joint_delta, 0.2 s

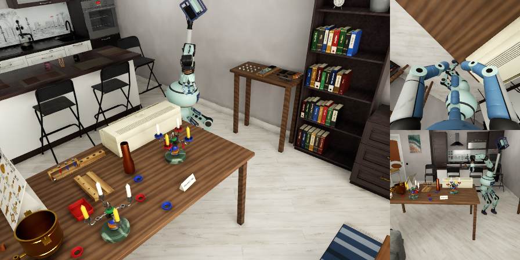R joints 85 43 48 9 88 115, 68 -629 354, 0 -1 -100, -94 34 0, 28, tips 0 -22 146, 19 11 146, -19 11 146. Torso joints 236. Base. Camera 417 -2594 1230, -14 84 -52, 99 13 -6

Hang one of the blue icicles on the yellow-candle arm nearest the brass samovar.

R500503495500503500501t500500500i500500500m500500500 B440505540
